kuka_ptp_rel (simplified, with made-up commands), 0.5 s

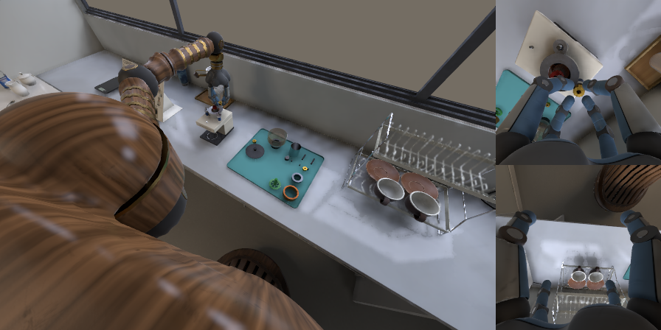R joints 102 97 -63 135 115 -104 -15, 365 -469 1303, 0 0 -100, 61 79 0, 195, tips 0 -110 179, 109 0 179, 0 109 179, -109 0 179. L joints 64 86 -89 63 87 -94 -95, 704 668 1078, -9 -1 -100, 8 100 -2, 30, tips 0 25 179, 25 0 179, 0 -25 178, -24 0 178. Torso joints 422. Base. Camera 94 42 1656, 47 33 -82, 57 -82 0

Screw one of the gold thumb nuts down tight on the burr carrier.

L: PTP_REL {A1 0.27, A2 -0.09, A3 0.07, A4 0.55, A5 -0.43, A6 0.30, A7 51.63}
L: GRIP(30.1)
